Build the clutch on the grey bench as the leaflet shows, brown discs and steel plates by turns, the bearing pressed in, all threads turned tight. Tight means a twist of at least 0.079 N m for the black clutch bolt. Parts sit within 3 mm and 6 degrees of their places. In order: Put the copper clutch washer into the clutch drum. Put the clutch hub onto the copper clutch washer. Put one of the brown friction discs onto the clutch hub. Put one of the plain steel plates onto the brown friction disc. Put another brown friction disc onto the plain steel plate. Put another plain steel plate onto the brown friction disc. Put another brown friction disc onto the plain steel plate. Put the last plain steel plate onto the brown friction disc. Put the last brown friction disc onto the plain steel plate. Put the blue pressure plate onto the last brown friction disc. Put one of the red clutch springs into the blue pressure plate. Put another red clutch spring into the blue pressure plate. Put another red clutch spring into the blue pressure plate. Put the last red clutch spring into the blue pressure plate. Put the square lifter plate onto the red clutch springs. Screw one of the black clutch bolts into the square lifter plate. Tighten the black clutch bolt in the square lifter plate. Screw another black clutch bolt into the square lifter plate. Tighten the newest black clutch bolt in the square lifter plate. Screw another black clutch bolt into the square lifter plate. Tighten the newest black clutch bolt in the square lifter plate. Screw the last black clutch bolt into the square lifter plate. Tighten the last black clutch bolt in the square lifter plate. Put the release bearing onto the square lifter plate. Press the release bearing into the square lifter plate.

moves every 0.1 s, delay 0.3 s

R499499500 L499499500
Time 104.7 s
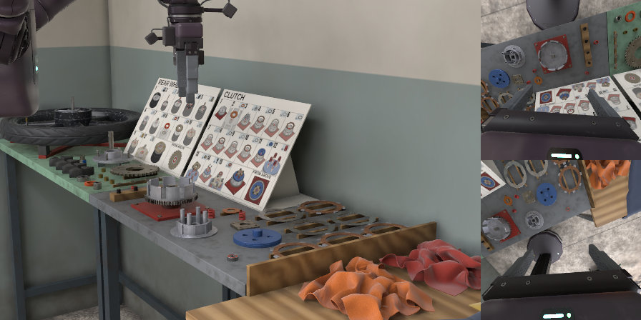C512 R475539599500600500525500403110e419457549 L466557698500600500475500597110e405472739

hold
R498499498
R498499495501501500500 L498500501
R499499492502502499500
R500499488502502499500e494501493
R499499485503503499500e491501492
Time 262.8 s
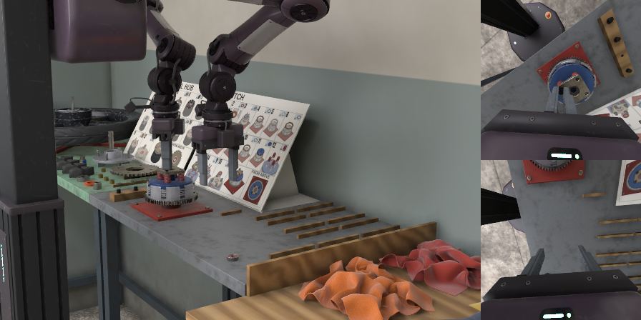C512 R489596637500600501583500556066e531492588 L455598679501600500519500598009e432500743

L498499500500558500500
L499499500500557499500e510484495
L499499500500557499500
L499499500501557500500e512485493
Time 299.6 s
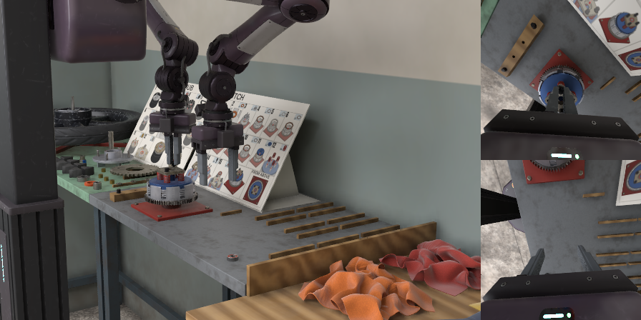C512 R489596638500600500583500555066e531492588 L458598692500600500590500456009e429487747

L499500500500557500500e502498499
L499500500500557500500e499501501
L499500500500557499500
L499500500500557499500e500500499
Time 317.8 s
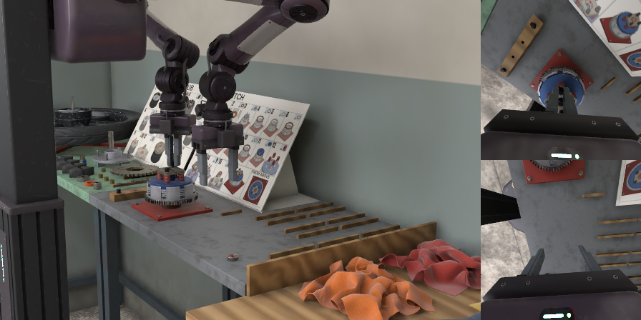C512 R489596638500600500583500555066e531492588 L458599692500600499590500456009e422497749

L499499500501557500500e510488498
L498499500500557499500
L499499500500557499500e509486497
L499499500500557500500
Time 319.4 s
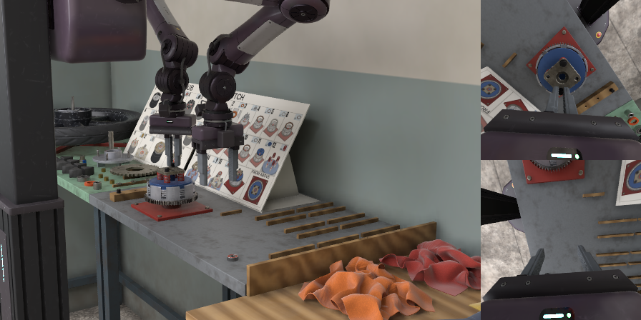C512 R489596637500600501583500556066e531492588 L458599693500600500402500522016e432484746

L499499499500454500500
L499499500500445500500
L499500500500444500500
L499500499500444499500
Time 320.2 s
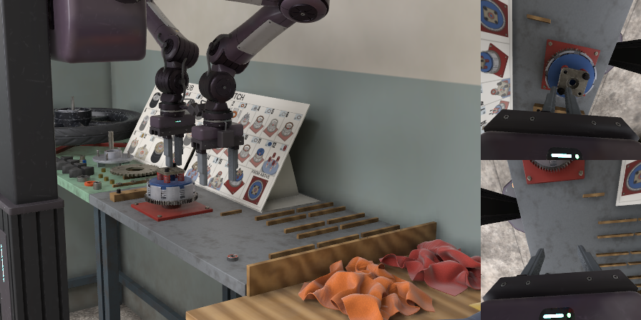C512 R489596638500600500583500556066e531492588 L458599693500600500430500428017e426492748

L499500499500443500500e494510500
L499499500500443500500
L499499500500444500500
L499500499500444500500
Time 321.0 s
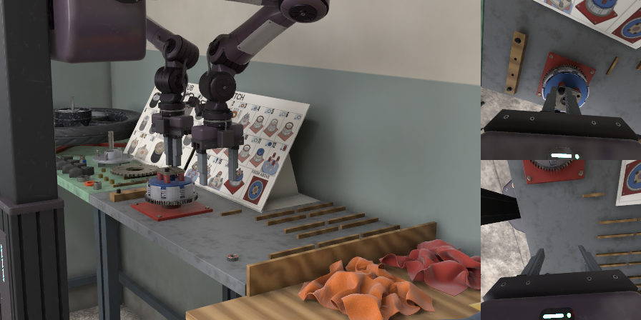C512 R489596638500600500583500556066e531492588 L458599693500600500582499443017e418502749

L500500500500443501500
L499500500500444501500e500502499
L499499499500444500500e503495501
L500499499500443500500
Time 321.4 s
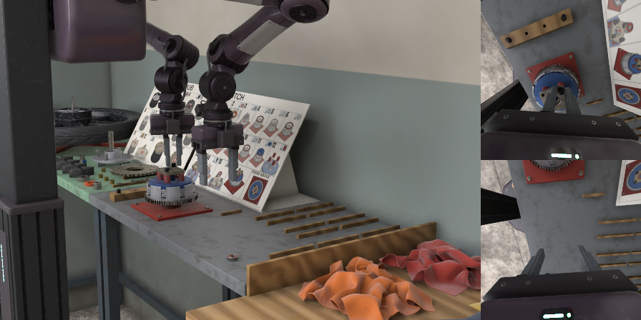C512 R489596638500600500583500556066e531492588 L458599692501600500596499527017e416506749

L499500499500443500500e500501500
L498500499500444500500e502497501
L499499499500448500483
L499499500500467500500
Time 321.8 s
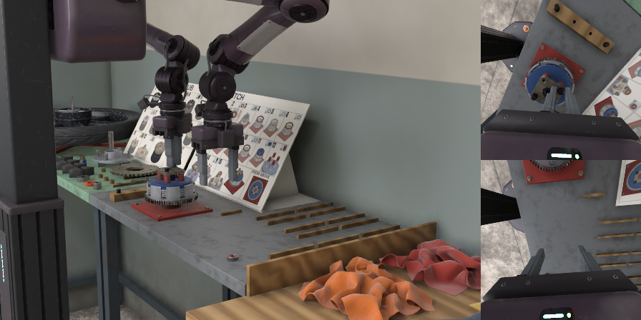C512 R489596638500600500583500555066e531492588 L458599693500600500541500591017e416507748

hold
hold
hold
hold
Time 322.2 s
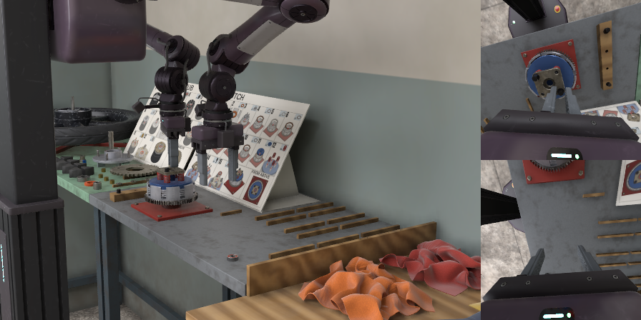C512 R489596638500600500583500556066e531492588 L458599693500600500471500596017e415507748

L499500500500504500500
L499500500500523500500
L499500500500544500500e506492501
L499500500500553500500
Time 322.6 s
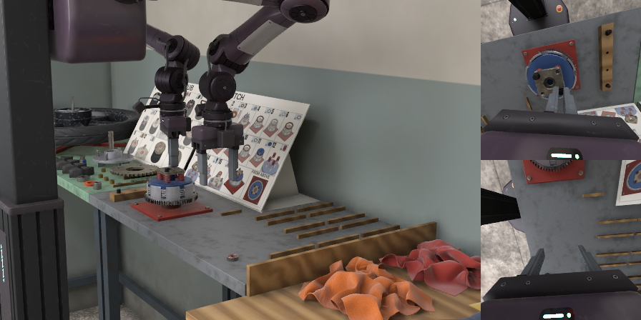C512 R489596637500600501583500555066e531492588 L458599692500600500470500595009e415507748

L499500500500554500500
L499500499500554500500e507490501
L499500499500555500500
L499500499500555500500
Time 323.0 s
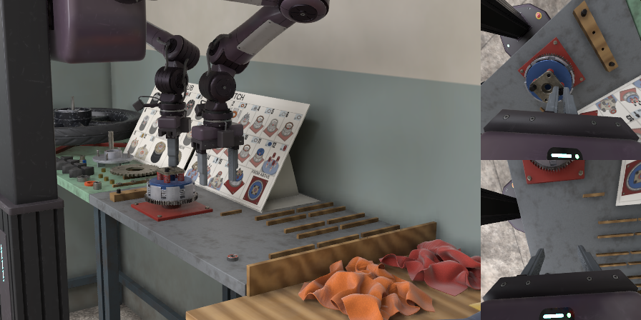C512 R489596638500600500583500555066e531492588 L458599693500600500525500597009e417505749

L499500499500554500500e507491501
L499500499500554500500
L499500499500555500500
L499500499500554499500e508488499
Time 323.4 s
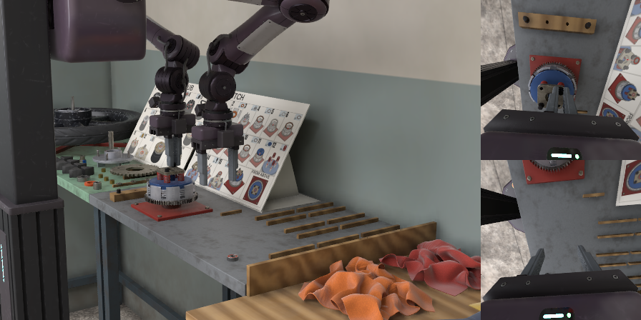C512 R489596638500600500583500556066e531492588 L458599693500600500589500546009e420501749

L499500499500554499500
L498500499500554500500
L498500499500555500500
L498500499500555500500e510487498
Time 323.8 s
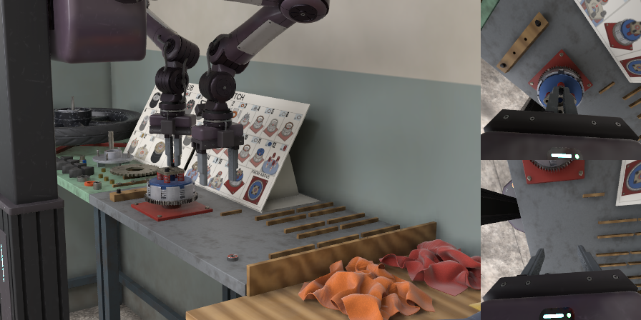C512 R489596638500600500583500555066e531492588 L458599693500600500594500465009e423496749

L498500499500554500500
L498500499500554500500
L498500500500555500500
L498500500500555499500e502496499
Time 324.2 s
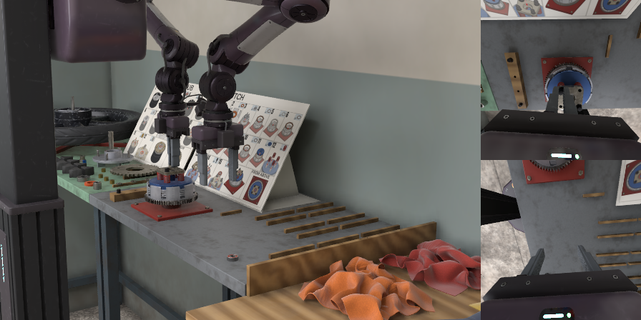C512 R489596638500600500583500555066e531492588 L458599693500600500536500407009e427491748

L498500500500552499500
L498500500500542500500e502498499
L499500500500533500500e498504500
L498500500500529500500
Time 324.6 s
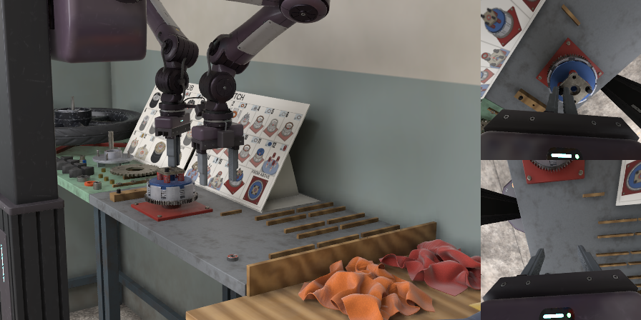C512 R489596637500600501583500556066e531492588 L458599692500600500455500411009e429487747

L498500500500527500500
L498500500501527500500e503499499
L498500500501528500500e498505501
L498500500500529500500
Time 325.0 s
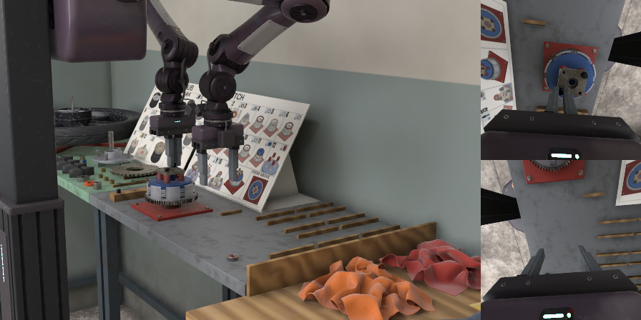C512 R489596638500600501583500555066e531492588 L458599692500600499415500448009e430487747

L498500500500526500500
L498500500500516501500
L498500499500506501500
hold
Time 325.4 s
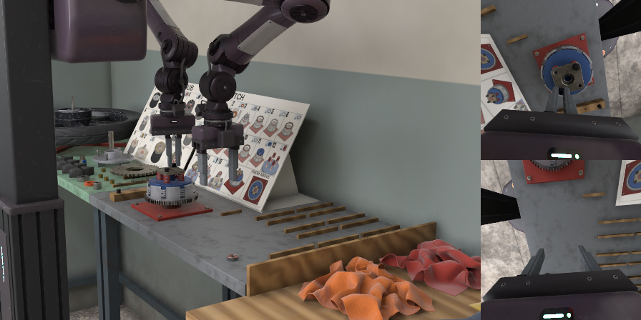C512 R489596638500600501583500556066e531492588 L458599693501600500401501487010e430487747

hold
L498500499500500500510
hold
hold
hold
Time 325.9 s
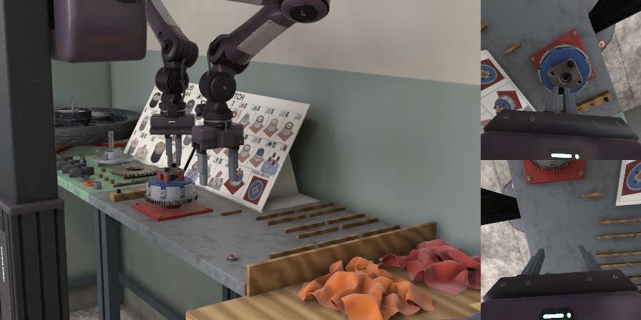C512 R489596638500600500583500556066e531492588 L458599693500600500400500501010e430486747

hold
hold
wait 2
L499496500500499500506
L497490501500498500500
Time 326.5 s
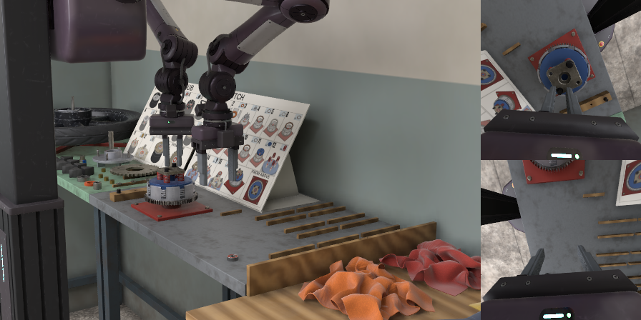C512 R489596638500600500583500556066e531492588 L458599693500600500400500501020e430486747

L493486503500492500500
L486486506500482500500
L479491510500472500500
L475498512500463500500
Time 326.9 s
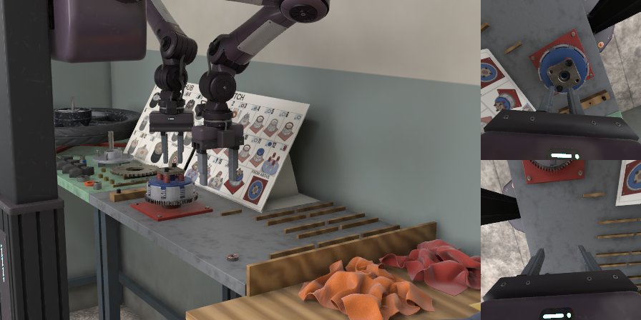C512 R489596638500600500583500556066e531492588 L457596693500600500400500498026e429485747

L474504511500458500500
L475508510500457500500e462517508
L475512509501457500500e462519507
L475514509501456500500
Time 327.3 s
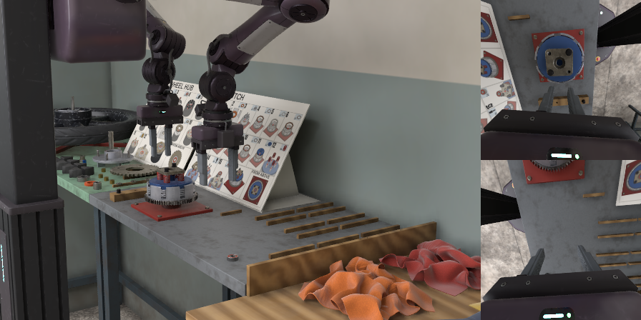C512 R489596638500600501583500556066e531492588 L448594698500600500412500452026e418485752

L477514508500456500500
L477515508500457500500
L476517508500457500500
L474518508500456500500e464509496
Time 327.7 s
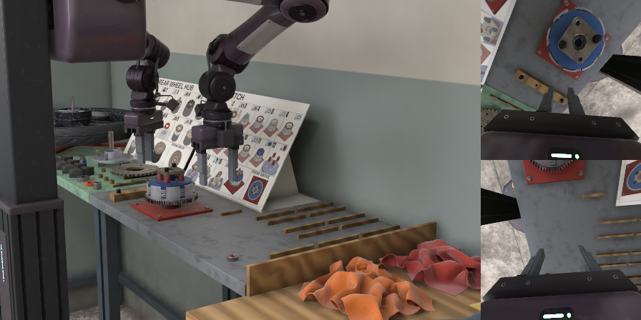C512 R489596638500600500583500556066e531492588 L437599702500600500462500408026e402492755

L474519508500459500500
L475521508500464500500
L480521506500475500500
L487518503500489500500
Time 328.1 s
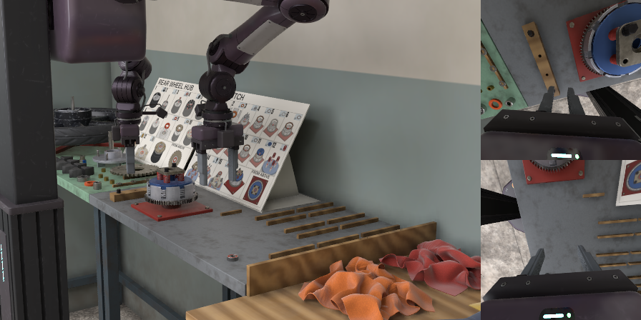C512 R489596638500600500583500556066e531492588 L426607706500600500528500404026e386495754

L494511501
L498504500
L500500499
hold
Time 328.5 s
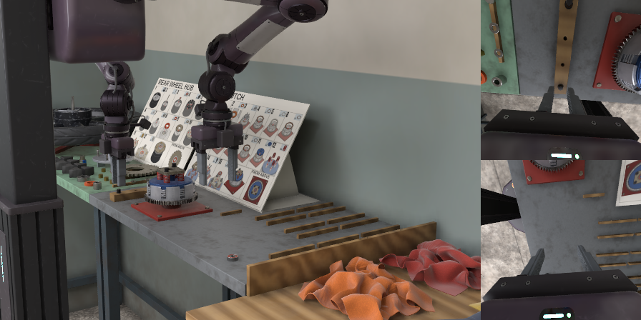C512 R489596638500600500583500555066e531492588 L419616709500600500556500417026e378497752

hold
hold
hold
L500499498
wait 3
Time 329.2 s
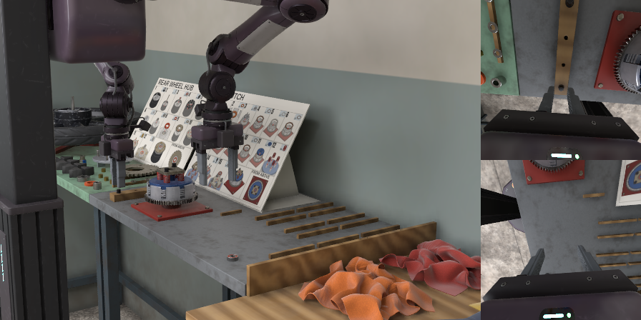C512 R489596638500600500583500556066e531492588 L419616709500600500555500417026e378498752

L499503499501499500500
L499507499
L500509499
L500508499
L499504499
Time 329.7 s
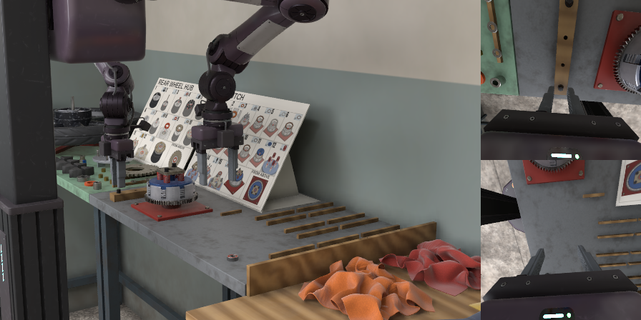C512 R489596638500600500583500556066e531492588 L419617708500600500556500417026e379498752

L499501499
hold
L500499499500500499474
hold
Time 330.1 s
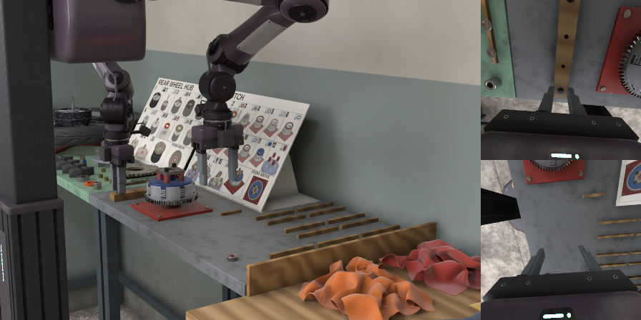C512 R489596638500600500583500556066e531492588 L419620708500600500556501417026e380500752

hold
hold
hold
hold
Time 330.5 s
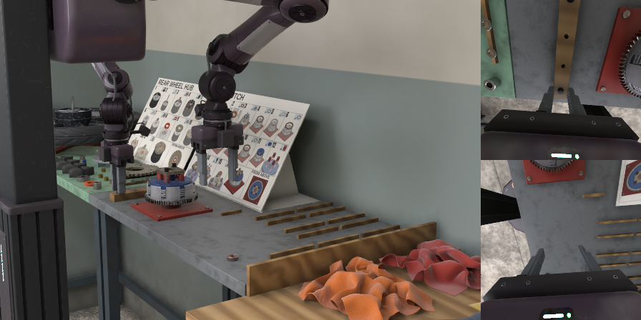C512 R489596638500600500583500556066e531492588 L419620708500600500556500417026e380500752

hold
L499500499
hold
hold
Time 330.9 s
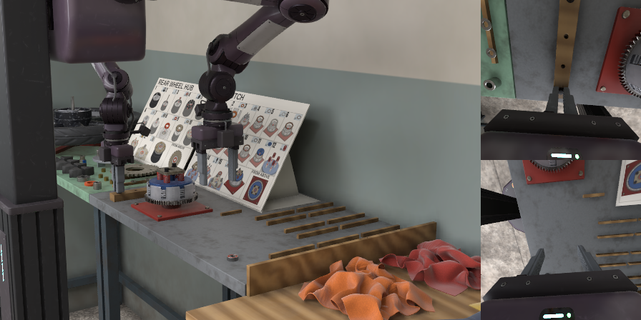C512 R489596638500600500583500556066e531492588 L419620708501600500556500417009e380500752

L499490499
L501480498500498500500
L507474496500489501500
L513471492500479501500
L518472489500469500500
L521475487500460500500
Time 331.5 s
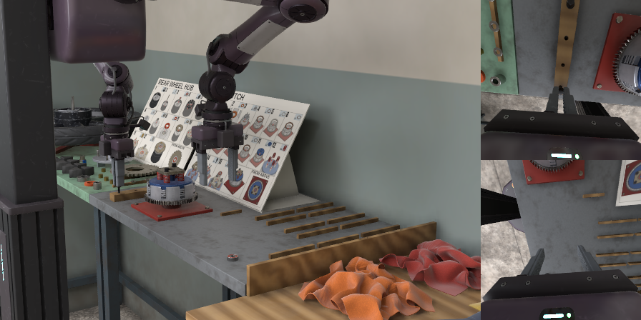C512 R489596638500600500583500556066e531492588 L419614708500600500559500419009e377498752

L522477487500455500500
L522479488501454501500
L521480488500453501500
L521480487500451500500e529504501
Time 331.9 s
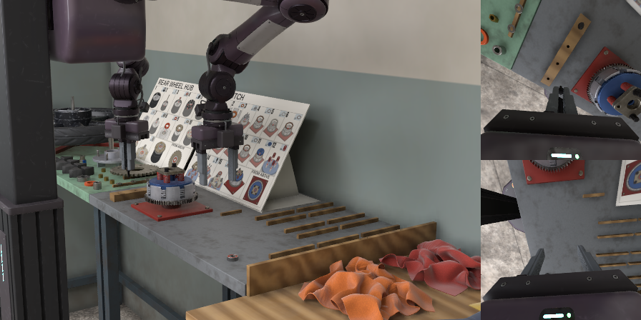C512 R489596638500600500583500555066e531492588 L428603704500600500591500459009e381497753

L521481487501450500500e532503500
L521482487500450500500e534498499
L523484486500450500500e544486499
L525487485500451500500e551476497
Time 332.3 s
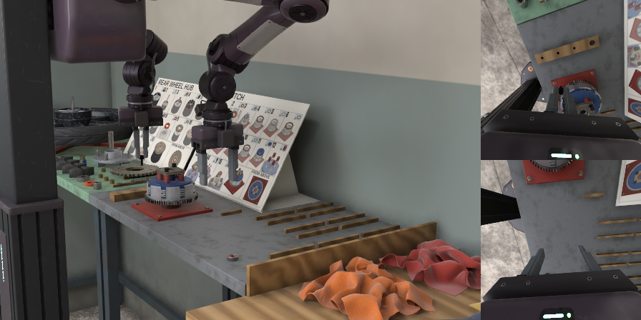C512 R489596638500600500583500556066e531492588 L438594699500600500595500531009e393500753

L528492484500451500500e551476492
L530496481500451500500e546488487
L529501481500458500500e540495485
L527506482500467500500e533503484
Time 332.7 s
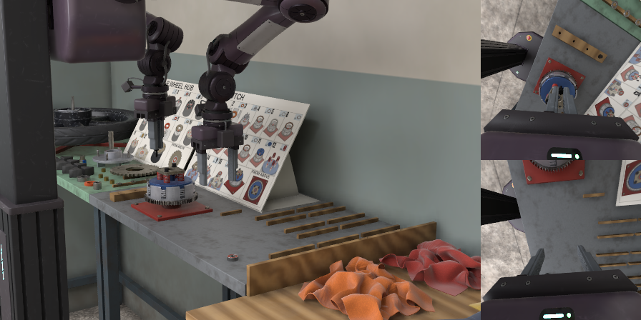C512 R489596638500600500583500556066e531492588 L449587693500600500549500587009e412495753

L520511488500480499500e521508487
L510514494500492499500
L502510498
L499503499
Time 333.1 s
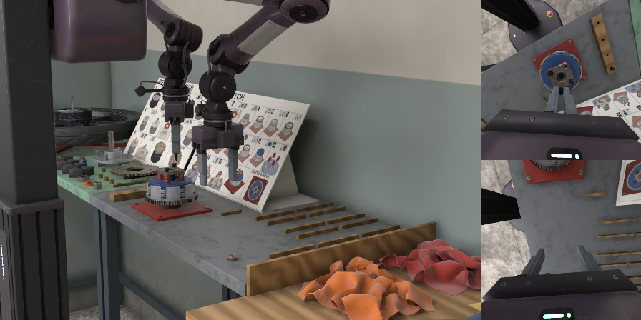C512 R489596637500600500583500556066e531492588 L462589685499600501493499600009e430492746

hold
hold
hold
hold
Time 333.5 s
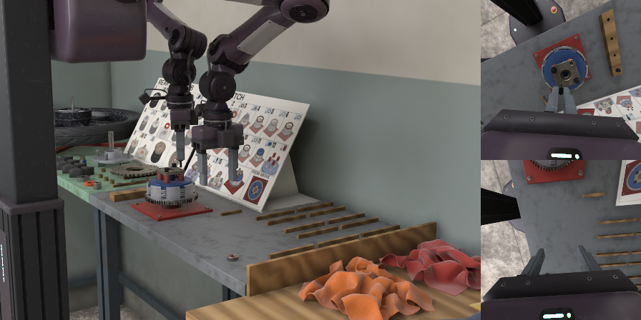C512 R489596638500600500583500556066e531492588 L463593684500600501490499599009e433495744

L499500500
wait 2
L499499500
L498501500500497500500
L498503500500494500500
L499505500499495500500
